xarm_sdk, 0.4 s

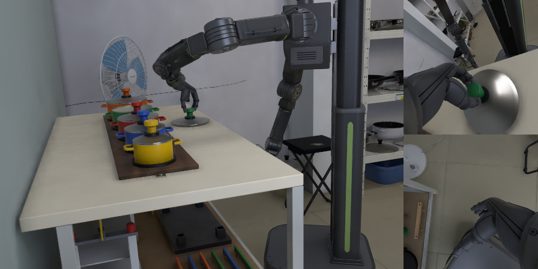R 276 -276 441, 27 72 -63, 10 -68 -73, 81, tips 13 -10 103, 18 89 104, 3 90 105, -11 90 102, -24 88 86. L 481 195 907, 1 0 -100, 50 86 0, 29, tips 12 -17 104, 20 -59 105, 6 -59 105, -9 -35 47, -18 -35 42. Base. Camera 54 1670 1177, 25 -94 -24, -97 -24 -6
right.set_servo_cartesian([275.9, -276.5, 440.8, -131.0, -14.5, -7.9])
right.set_gripper_position(850)
right.move_thumb(12.5, -10.4, 103.3)
right.move_index(17.7, 89.0, 104.3)
right.move_middle(3.3, 89.7, 105.3)
right.move_ring(-10.5, 89.9, 102.2)
right.move_little(-23.7, 87.9, 85.7)
left.set_servo_cartesian([480.8, 194.9, 906.8, 179.9, 0.3, 149.9])
left.set_gripper_position(306)
left.move_thumb(12.4, -17.4, 104.3)
left.move_index(20.1, -59.3, 104.7)
left.move_middle(5.6, -58.8, 104.6)
left.move_ring(-8.8, -35.4, 47.3)
left.move_little(-18.3, -35.3, 42.5)
base.move(0.0, 0.0, 0.0)

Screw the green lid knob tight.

right.set_servo_cartesian([275.9, -276.3, 441.3, -131.0, -14.6, -8.0])
right.move_index(17.8, 89.0, 104.3)
right.move_ring(-10.6, 89.9, 102.2)
left.set_servo_cartesian([479.7, 195.6, 907.3, 180.0, -0.1, 171.1])
left.set_gripper_position(374)
left.move_thumb(12.2, -14.0, 104.4)
left.move_index(20.2, -63.6, 104.6)
left.move_middle(5.5, -63.2, 104.7)
left.move_ring(-9.0, -35.6, 47.2)
left.move_little(-18.0, -35.3, 42.3)
base.move(0.0, 0.1, 0.0)
